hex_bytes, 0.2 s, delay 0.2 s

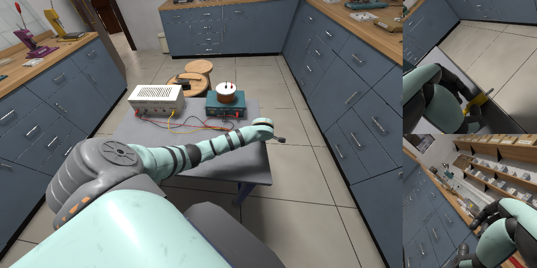R 549 396 16, 33 79 53, 56 -61 56, 14, tips 14 21 91, 14 58 92, 6 36 62. L 254 581 395, 13 99 -4, -31 0 -95, 2, tips 15 -27 91, 15 -47 91, 5 -37 59. Base. Head 40 47. Camera 588, -7 80 60, 100 9 0

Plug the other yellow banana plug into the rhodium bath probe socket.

800800800800800800D358008008008008008008008008007787FB6CE7898695B9FFF8008008008008008008018007EC800800800800800
